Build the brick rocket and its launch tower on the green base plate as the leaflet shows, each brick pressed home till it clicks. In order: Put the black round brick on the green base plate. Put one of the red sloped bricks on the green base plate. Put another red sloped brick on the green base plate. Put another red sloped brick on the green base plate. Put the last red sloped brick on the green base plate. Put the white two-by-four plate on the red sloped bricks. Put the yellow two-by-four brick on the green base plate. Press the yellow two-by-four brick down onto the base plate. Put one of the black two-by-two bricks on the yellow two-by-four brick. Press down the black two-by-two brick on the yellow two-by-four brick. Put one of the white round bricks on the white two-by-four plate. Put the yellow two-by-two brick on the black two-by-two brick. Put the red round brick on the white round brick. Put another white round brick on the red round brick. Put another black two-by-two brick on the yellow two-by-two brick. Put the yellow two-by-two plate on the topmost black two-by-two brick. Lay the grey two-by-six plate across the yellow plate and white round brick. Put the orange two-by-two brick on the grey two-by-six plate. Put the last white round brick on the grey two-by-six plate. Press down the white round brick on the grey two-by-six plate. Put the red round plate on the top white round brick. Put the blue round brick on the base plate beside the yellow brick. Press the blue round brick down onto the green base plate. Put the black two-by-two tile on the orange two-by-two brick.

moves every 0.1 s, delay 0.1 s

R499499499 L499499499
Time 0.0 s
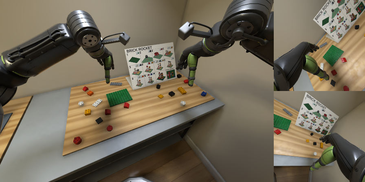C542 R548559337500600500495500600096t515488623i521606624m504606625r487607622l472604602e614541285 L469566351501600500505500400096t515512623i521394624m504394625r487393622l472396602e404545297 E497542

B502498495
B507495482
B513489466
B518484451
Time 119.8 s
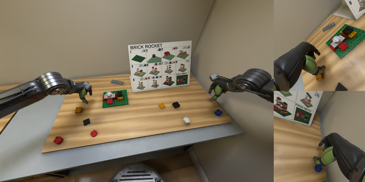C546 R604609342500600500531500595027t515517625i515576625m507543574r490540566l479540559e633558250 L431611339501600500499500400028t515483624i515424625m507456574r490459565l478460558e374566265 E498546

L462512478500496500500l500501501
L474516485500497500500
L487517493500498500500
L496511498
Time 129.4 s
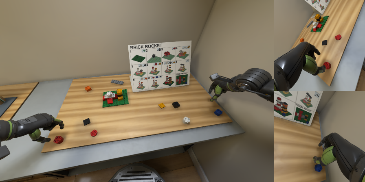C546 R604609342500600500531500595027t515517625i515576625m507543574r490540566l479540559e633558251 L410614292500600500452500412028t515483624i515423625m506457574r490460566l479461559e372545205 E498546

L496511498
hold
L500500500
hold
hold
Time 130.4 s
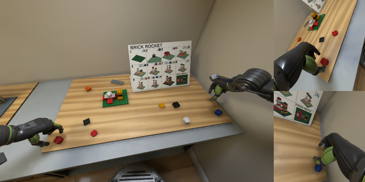C546 R604609342500600500531500595027t515517625i515576625m507543574r490540566l479540559e633558251 L409618290500600500449500414028t515483624i515423625m506457574r490460566l479461559e372545204 E498546

hold
L499508501
L498517501501500501500t500495500i500506500
L498520501t500497500i500503500
L500516500t501486498i501514498m500500498r500500498l500500499
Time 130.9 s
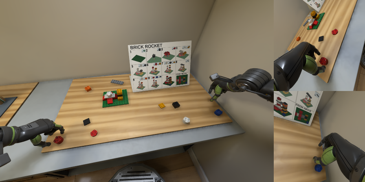C546 R604609342500600500531500595027t515517625i515576625m507543574r490540566l479540559e633558251 L409622291500600500449500414027t515482624i515424625m506457574r490460566l479461559e372545206 E498546

L500509500t500497500i500505500m500500501r500500501l500500501
Lt500498500m500500501r500500501
Lt500495500i500506499m500500501r500500501l501500500
L500499501t501480495i502520494m500500497r500500497l501500498
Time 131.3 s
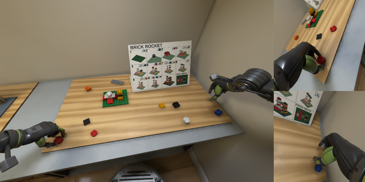C546 R604609342500600500531500595027t515517625i515576625m507543574r490540566l479540559e633558251 L409626291499600500449500414017t515476624i516431625m506457574r490460566l479461560e371545208 E498546

L501491502t503468488i505531487
L504481506500499500500m500500497r500500497l501500497
L512477517500498500500t503469489i505530488m500500497r500500497
L521478528500497500500t503472490i505528489m500500497r500500497l500500497
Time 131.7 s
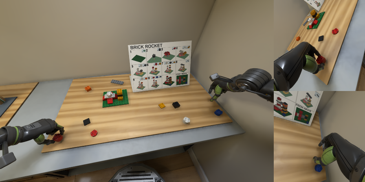C546 R604609342500600500531500595027t515517625i515576625m507543574r490540566l479540559e633558251 L409622292499600500449500414013t515473623i515433625m506457571r490460563l479461557e371545207 E498546

L527483536500497500500t502474491i504526490m500500497r500500497
L530489540500497500500t504477493i499523492m500500497r500500497l500500498
L531492542500497500500t506479494i499521493m500500497r500500497l500499498
L531492542500497500500t504481495i503519495m500500497l500499498
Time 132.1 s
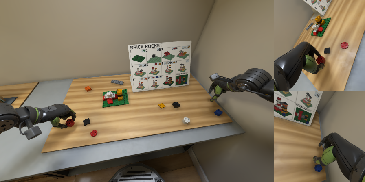C546 R604609342500600500531500595027t515517625i515576625m507543574r490540566l479540559e633558250 L422615309499600500453500411014t514474624i515433625m506457567r491460559l479461554e367553224 E498546

L531493541500496500500t502484496i502516496r499499498l500499498e505518561
L531493540500496500500t501486496i502514496m500499498
L531493541501497500500t501488497i502512496l500499499
L531494541501497500500t501489498i502511497m500499499r500499499
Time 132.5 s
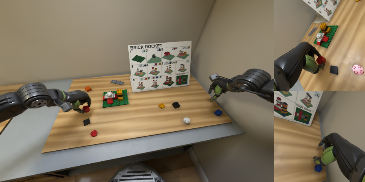C546 R604609342500600500531500595027t515517625i515576625m507543574r490540566l479540559e633558250 L436612327500600500458500409014t516474624i515433625m506456564r490459557l479460552e369562250 E498546

L531493540500497500500t501488497i502512497m500499499l500499499
L531493540500497500500t501484496i502515496r500498499l500499499
L529494538501497500500t501483495i502516495
L527496535501497500500t501482495i502518495
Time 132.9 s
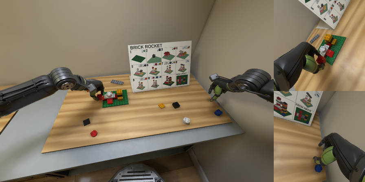C546 R604610342500600500531500595027t515517625i515576625m507543574r490540566l479540559e633558250 L450610345500600499463499407015t516474624i515433625m506455563r490458556l478458551e379566273 E498546

L519501525501498500500i503518495
L511505515e512500514
L505504506501499500500e506498507
L501500501t501484496i503517495e502500502
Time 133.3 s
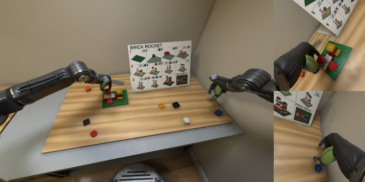C546 R604609342500600500531500595027t515517625i515576625m507543574r490540566l479540559e633557250 L458611355500600500465500406015t515474624i515433625m506455563r490457556l478458551e388567285 E498546

hold
Li502516496
hold
hold
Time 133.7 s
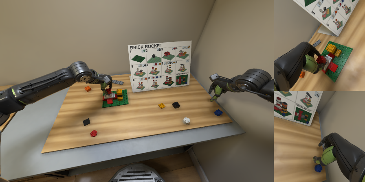C546 R604609342500600500531500595027t515517625i515576625m507543574r490540566l479540559e633558250 L458611355500600500466500406015t515474624i515433625m506455563r490457556l478458551e388567286 E498546

L499499498
L498499497t501486497i503514496
Lt500487497i502513496
Lt501488497
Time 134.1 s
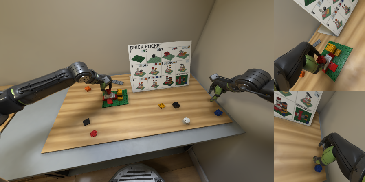C546 R604609342500600500531500595027t515517625i515576625m507543574r490540566l479540559e633558250 L457611355500600500466500406015t515474624i516433626m506455563r490457556l478458551e388567285 E498546

Li501512497
Lt501487497
L500500500500499500500t501485496i502514496
L501501500500498500500
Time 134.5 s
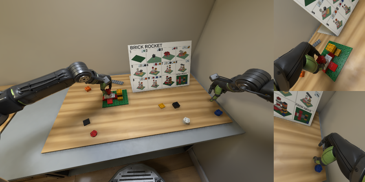C546 R604609342500600500531500595027t515517625i515576625m507543574r490540566l479540559e633558250 L458611355500600500466500406015t515475624i515433625m506455563r490457556l478458551e388567285 E498546

L500503499500498500500
L500503499
L499502499
L499501500
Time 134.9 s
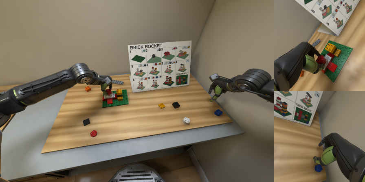C546 R604609342500600500531500595027t515517625i515576625m507543574r490540566l479540559e633558250 L458612355500600500468500405015t515474624i515433625m506455563r490457556l478458551e389568286 E498546

hold
L499500500
L499500500
L499500500
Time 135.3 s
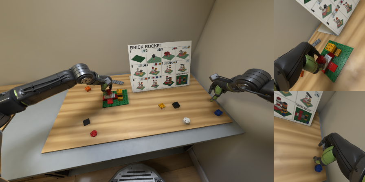C546 R604609342500600500531500595027t515517625i515576625m507543574r490540566l479540559e633558250 L458613355500600500468500405015t515474624i515433625m506455563r490457556l478458551e389568286 E498546

hold
hold
L499503498t501482495i503518495
L498507498t503471490i505528489m500500501r500500501l501500501
L497509497t504465486i506534485
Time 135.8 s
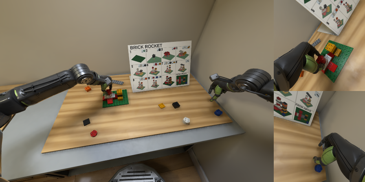C546 R604609342500600500531500595027t515517625i515576625m507543574r490540566l479540559e633558250 L458613355500600500468500405015t515474624i515433625m506455563r490457556l478458551e389569286 E498546

L497512496t504464485r500499500
L497515496i506535484
L497516495t504466486m500500499l500500499
hold
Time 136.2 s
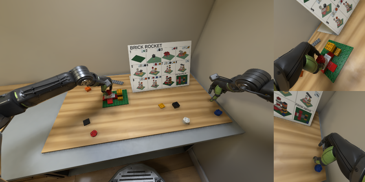C546 R604609342500600500531500595027t515517625i515576625m507543574r490540566l479540559e633558250 L457614356500600502468502405014t515473624i516433625m506455563r490457557l479458552e388570285 E498546

L497516496497500501500
hold
hold
L499508499t502482495i503519494
L500501501t500499500i500501500
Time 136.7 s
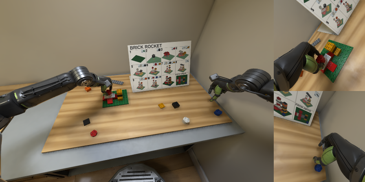C546 R604609342500600500531500595027t515517625i515576625m507543574r490540566l479540559e633558251 L457615356500600502468502405013t515472623i515432625m506455562r490457556l478458551e388570285 E498546

L500500501t500502500i500498500
L500499500t500503499i500496500
Lt500508500i500491500m500501503r500501502l500501501
R498498498 L500496499t500509500i499491500m500501507r500503504l501503503
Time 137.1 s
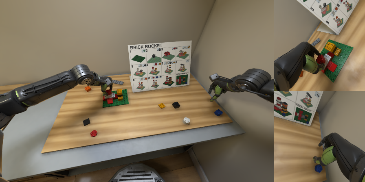C546 R604609342500600500531500595027t515517625i515576625m507543574r490540566l479540559e633558250 L458614355499600500468499405018t515475624i516430625m506455562r490457556l478458551e389569286 E498546

R491500493500503500500 L499486499t500506501i499496500m500501509r500501503l501502505
R483501487500506500500 L498477497500499500500r500503504
R474503480500508499500 L489474487500495500500i500501500m500500505r500502504l500500502
R467504475500510499500 L480477475500492500500l500499503
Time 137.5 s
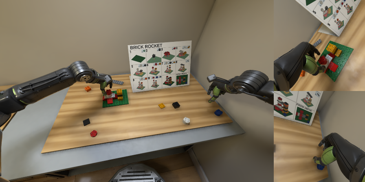C546 R600610339500600500535500594027t515517625i515576625m507543574r490540566l479540559e633558250 L458609355499600500469499405028t515483624i515423625m506457571r490459560l479461555e389567286 E498546

R463505473500511500500 L473488466500490500500r500500502
R462505473500512500500 L469500461500489500500r500500502l500500503e475494466
R462505473499512500500 L468506460500489500500
R463506473499512500500e488505534 L469508461500489500500r500500502
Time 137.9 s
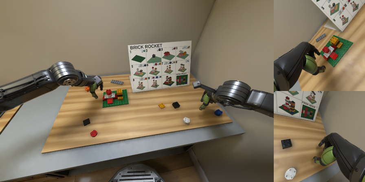C546 R587612330500600501548499588027t515517625i515576625m507543574r490540566l479540559e631559256 L449603344499600500481500402028t515483624i515423625m506457574r490461564l479460558e379564275 E498546

R466508475499511500500e484504537 L471509463499490500500r500499501
R471508479499510499500e484507536 L474507467499491500500
R479509484499508500500 L480505473499493500500
R487509490499505500500 L487504482500495500500
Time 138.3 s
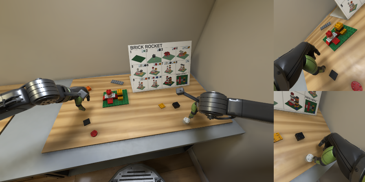C546 R571615319500600500562500578027t515517625i515576625m507543574r490540566l479540559e626562272 L436607328500600500497500400028t515483624i515423625m506457574r490460566l478461559e371562257 E498546

R494505496 L494501491
hold
R501500500500500500500 L501499500499500500500
hold
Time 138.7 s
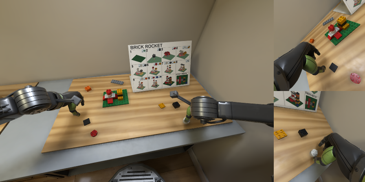C546 R566618315500600500567500574027t515517625i515576625m507543574r490540566l479540559e623564277 L431608321500600500503500400028t515483624i515423625m506457574r490460566l478461559e369561251 E498546

hold
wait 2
L501500500
hold
hold
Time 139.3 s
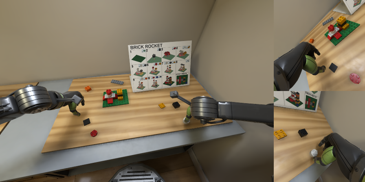C546 R566618315501600500567500574027t515517625i515576625m507543574r490540566l479540559e623564276 L431608321500600500503500400028t515483624i515423625m506457574r490460566l478461559e369561251 E498546

hold
R500508498
R501517497500500501500t500506500i500494500
R501519498i500490500
R501516499t500506500i500493500
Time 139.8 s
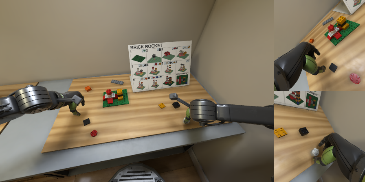C546 R566622315500600500567500574026t515518625i515575625m507543574r490540566l479540559e623565276 L431608321500600500503500400028t515483624i515423625m506457574r490460566l478461559e369561252 E498546

R500509500t500505500i500495500
Rt500504500i500497500
Rt501505499i501495499
R500498500t501516496i502484496m500500498r500501498l500500498
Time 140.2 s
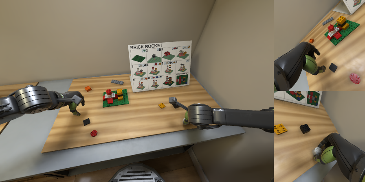C546 R567626315500600500567500574016t515524625i515568626m507543574r490540566l479540559e623567275 L431608321500600500503500400028t515483624i515423625m506457574r490460566l478461559e369561252 E498546

R498490500500499500500t502524492i504475491m500500497r500500497
R494481502501498500500t502521494i503479493m500500497l501500497
R481477507501496500500m500500497r500500497
R467478511500493500500t502518495i503481494m500500497r500500497l501501498
